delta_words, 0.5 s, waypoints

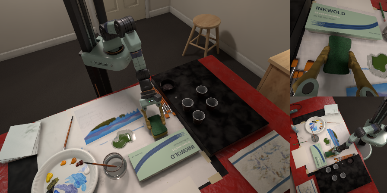R 1 696 456, 21 69 -69, -96 0 -29, 48. Camera 721, -5 75 66, 100 7 0

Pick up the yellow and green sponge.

R left 30 up 23 near 16 cw 5 close 2
